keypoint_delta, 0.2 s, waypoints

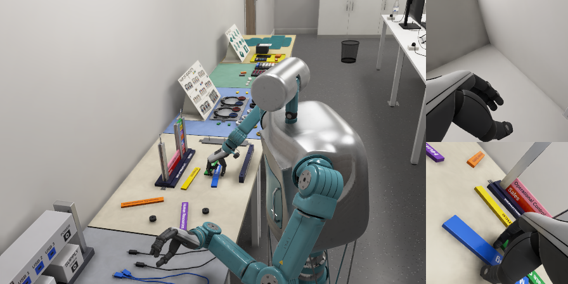R -45 990 1541, -1 100 0, -99 -1 13, 22, tips 15 21 124, 15 72 125, 6 44 74. L -206 785 801, -60 17 -78, 11 98 13, 32, tips 14 -23 125, 21 -70 125, 4 -70 125. Base. Camera 1005, -3 47 88, 100 6 0

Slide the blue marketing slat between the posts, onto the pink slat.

R500500500494500501507500499t500505500i500496500m500500500 L500500500500505501499496500t500500500i500500500m500500500 B500500500
